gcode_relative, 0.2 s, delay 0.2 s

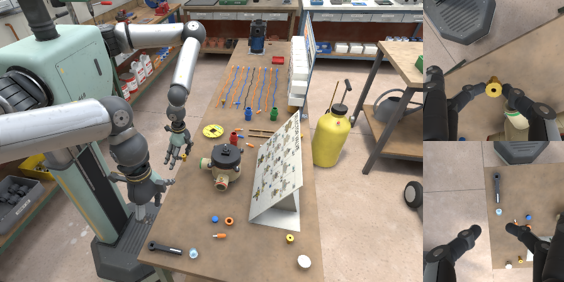R 453 -300 291, 1 1 -100, -1 100 1, 36, tips 0 -28 145, 23 99 133, 0 26 147, -23 101 131. L 379 108 99, 0 -1 -100, 53 85 0, 20, tips 0 20 144, 23 -83 144, 0 -18 146, -23 -88 141. Base. Camera 722 -619 857, -21 73 -65, 97 23 -5

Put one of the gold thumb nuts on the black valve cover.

T1 G91 G1 X0.0 Y0.0 Z0.0 A0.0 B0.0 C0.0 S36.1
T2 G91 G1 X9.9 Y-1.8 Z11.2 A0.0 B0.0 C7.0 S5.4
